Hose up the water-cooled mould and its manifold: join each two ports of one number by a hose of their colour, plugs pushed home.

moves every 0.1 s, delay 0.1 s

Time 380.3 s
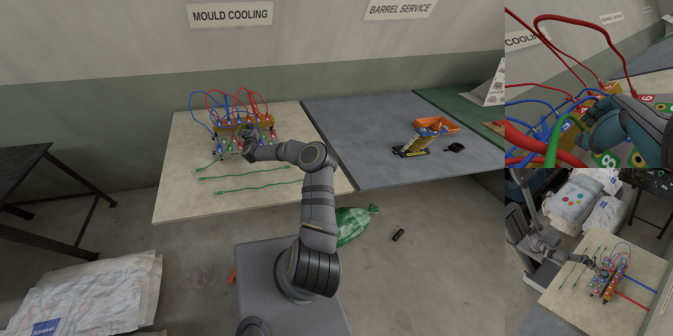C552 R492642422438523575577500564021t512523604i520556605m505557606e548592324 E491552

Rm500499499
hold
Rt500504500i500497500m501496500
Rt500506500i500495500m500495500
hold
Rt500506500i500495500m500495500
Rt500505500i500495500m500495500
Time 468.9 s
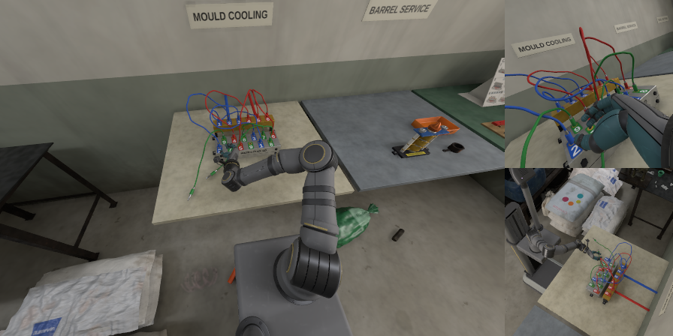C552 R470643385433533567568489573021t513523604i520556605m505556605e549591324 E491552

R495505496499484481500
R495505497499484481500e505485491
R495505498500484482500
R495505498500484482500
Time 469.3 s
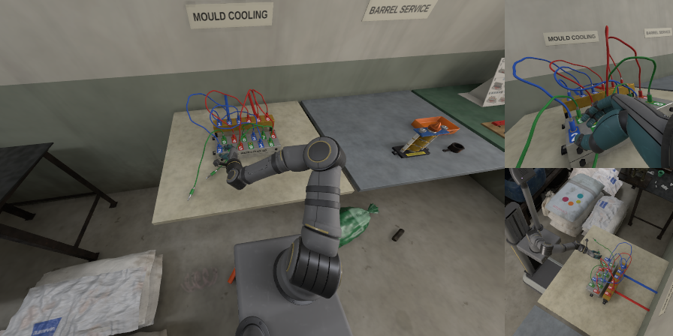C552 R469645383431549554549476584021t513523604i520556605m505556605e550585321 E491552

R494506497500484482500
R493505497500484482500
R493505497499484482500
R494506497499484482500
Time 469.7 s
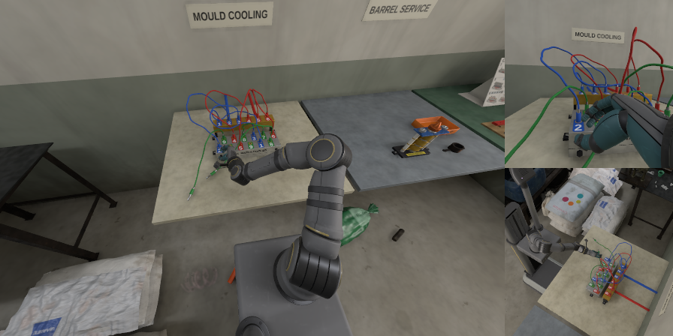C552 R467647381434563541526468591021t513523604i520556605m505556605e550580318 E491552

R493506497500484482500
R493506497500483483500
R493506497500483483500
R493506497500483483500
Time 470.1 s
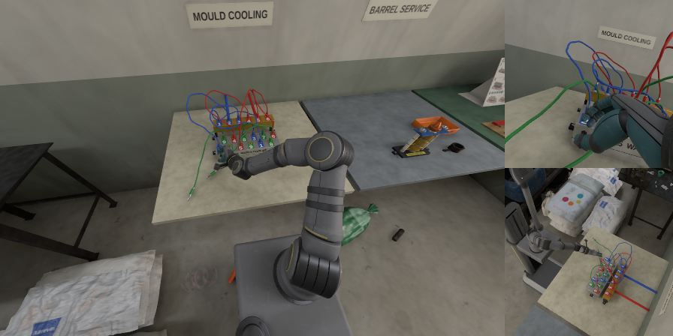C552 R465650380442576529501465594021t513523604i520556605m505556605e548575315 E491552

R493507497499483483500
R492507497499482484500
R492507497499482485500
R492507496499481485500
